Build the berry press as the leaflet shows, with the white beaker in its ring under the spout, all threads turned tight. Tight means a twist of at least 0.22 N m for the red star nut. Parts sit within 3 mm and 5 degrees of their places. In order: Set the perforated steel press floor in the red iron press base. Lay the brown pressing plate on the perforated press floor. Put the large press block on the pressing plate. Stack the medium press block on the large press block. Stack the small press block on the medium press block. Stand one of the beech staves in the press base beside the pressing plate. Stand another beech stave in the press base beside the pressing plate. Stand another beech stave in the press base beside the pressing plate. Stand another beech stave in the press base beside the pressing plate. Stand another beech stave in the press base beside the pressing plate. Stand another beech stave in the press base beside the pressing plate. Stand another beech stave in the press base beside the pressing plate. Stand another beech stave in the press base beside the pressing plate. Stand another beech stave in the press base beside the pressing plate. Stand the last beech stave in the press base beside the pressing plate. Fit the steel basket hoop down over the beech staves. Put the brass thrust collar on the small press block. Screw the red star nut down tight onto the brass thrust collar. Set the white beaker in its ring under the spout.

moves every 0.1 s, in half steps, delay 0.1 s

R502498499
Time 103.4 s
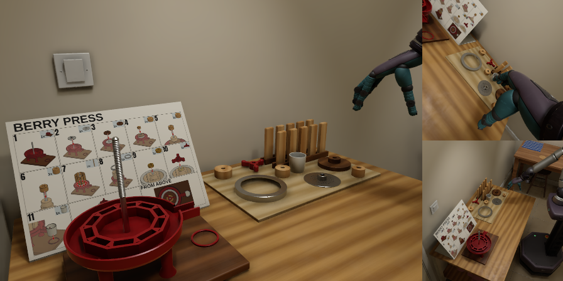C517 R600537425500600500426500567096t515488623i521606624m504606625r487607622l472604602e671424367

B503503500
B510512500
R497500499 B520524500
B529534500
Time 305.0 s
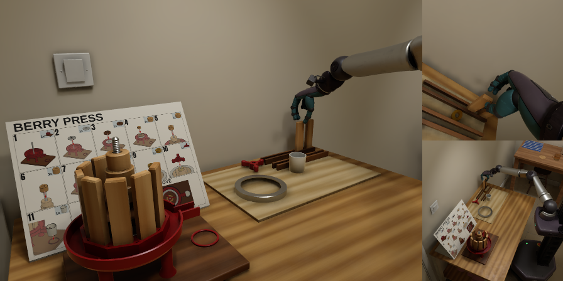C517 R581566521491599515451483586026t514526625i523567625m506568626r490540566l479539559e633502410

R499514498
hold
hold
hold
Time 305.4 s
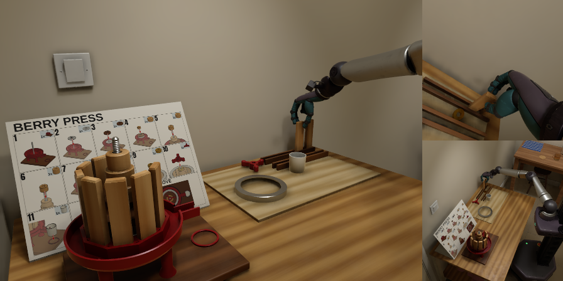C517 R580568521491598515451483586026t514526625i523567625m506568626r490540566l479539559e632504410

Rt501506500i500496500m500495500
hold
Rt500506500i500496500m500494500
Rt500505500i500496500m500494500
Rt500505500i500496500m500494500
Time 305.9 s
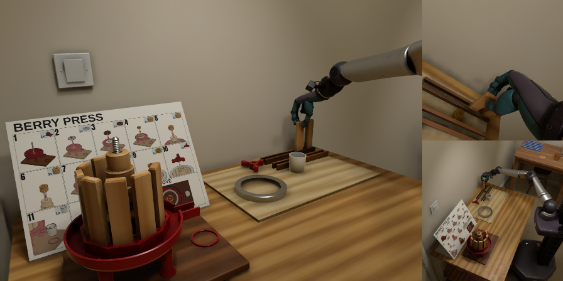C517 R580568521491598515451483586013t515533625i523562625m506560626r490540566l479539559e632504410

Rt500505500i500496500m500495500
Rt500501499i500496500m500499499
Rt500502499m500498499
Rt501510497i500497499m500495498r500500499l500500499
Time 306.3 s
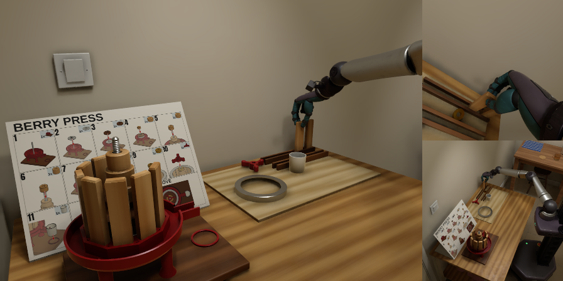C517 R580568521491598515451483586010t515533625i523559626m506559626r490540566l479539559e632504410

Rt502518495i499495498m500491497r500500497l500500497
R499496498t502523492i499493497m499489495
R499484498t502521492i498491496r500500497
R498468496m499488494r500500497l501501498
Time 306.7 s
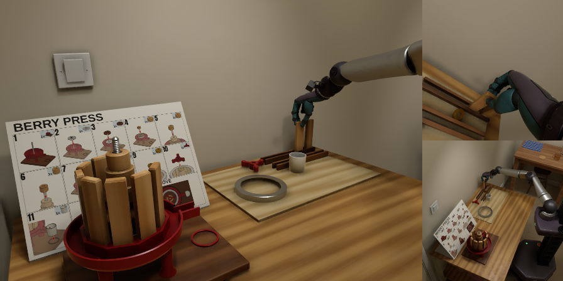C517 R580567521491599515451483586007t515536624i524559625m506558626r490540563l479539557e632503410

R500448496l501501498
R496438491500498500500r500500497l501501498
R484436474500492500500r500501497l500500498e514468487
R468440453500484500500
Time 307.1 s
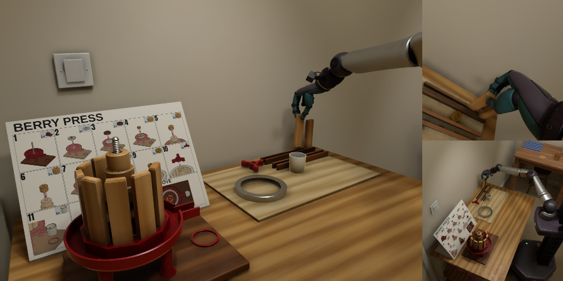C517 R579558519491599515450483585007t516537624i523559625m506557626r490540560l479541554e633498409

R450444429500476500500r500501497l500500498
R437448410500470500500
R430454400500466500500
R426460397498466501500t501520492r500501499l500501499e527468477
